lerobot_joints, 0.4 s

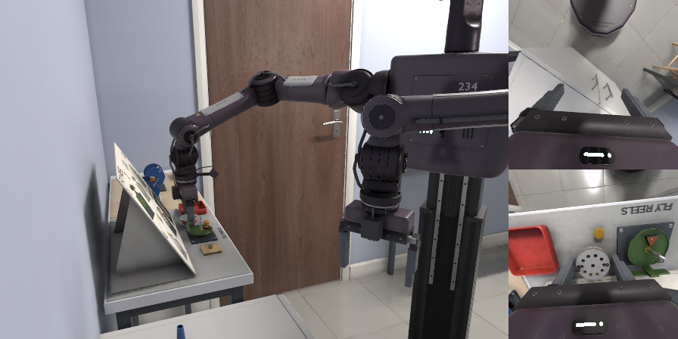R joints 22 93 -49 68 -66 12 104, 306 -678 19, 0 0 -100, 57 82 0, 66. L joints 94 6 -97 87 -84 4 172, 441 -45 115, 0 0 -100, 0 100 0, 110. Torso joints 761. Base. Camera 1081 155 486, -77 -57 -27, -59 81 -2
{"right_j1.pos": 21.8, "right_j2.pos": 92.8, "right_j3.pos": -48.8, "right_j4.pos": 67.8, "right_j5.pos": -65.6, "right_j6.pos": 12.4, "right_j7.pos": 103.6, "right_grip.pos": 60, "left_j1.pos": 94.1, "left_j2.pos": 5.6, "left_j3.pos": -96.8, "left_j4.pos": 87.4, "left_j5.pos": -83.8, "left_j6.pos": 4.3, "left_j7.pos": 171.8, "left_grip.pos": 100, "t1.pos": 761.0, "forward.pos": 0.0, "left.pos": 0.0, "turn_left.pos": 0.0}

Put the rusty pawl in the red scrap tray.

{"right_j1.pos": 22.1, "right_j2.pos": 94.0, "right_j3.pos": -48.7, "right_j4.pos": 68.9, "right_j5.pos": -66.1, "right_j6.pos": 12.9, "right_j7.pos": 104.1, "right_grip.pos": 65, "left_j1.pos": 94.1, "left_j2.pos": 5.7, "left_j3.pos": -96.7, "left_j4.pos": 87.5, "left_j5.pos": -83.8, "left_j6.pos": 4.3, "left_j7.pos": 171.9, "left_grip.pos": 100, "t1.pos": 761.1, "forward.pos": 0.0, "left.pos": 0.0, "turn_left.pos": 0.0}
